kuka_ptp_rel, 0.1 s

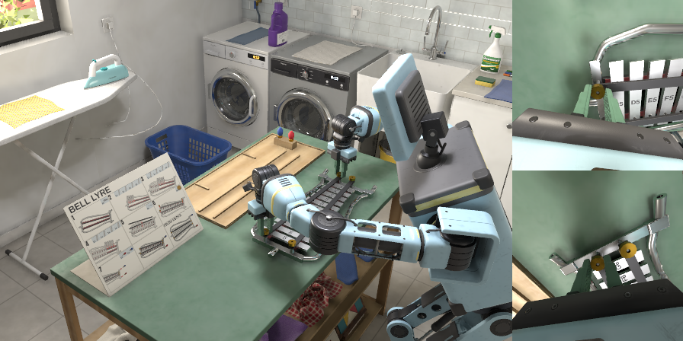R joints 98 84 -63 128 -87 97 -6, 370 -394 65, -2 0 -100, -75 66 1, 24. L joints 120 5 -87 59 -91 94 6, 606 21 65, 0 0 -100, -75 -66 0, 23. Torso joints 378. Base. Camera 408 1421 1145, 14 -85 -51, -99 -16 0

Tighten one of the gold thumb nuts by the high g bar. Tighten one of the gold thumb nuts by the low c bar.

R: PTP_REL {A1 -0.50, A2 0.01, A3 0.52, A4 0.04, A5 0.00, A6 0.04, A7 11.98}
R: GRIP(17.7)
L: PTP_REL {A1 -0.01, A2 -0.26, A3 0.03, A4 -0.67, A5 0.25, A6 0.28, A7 -12.02}
L: GRIP(17.6)
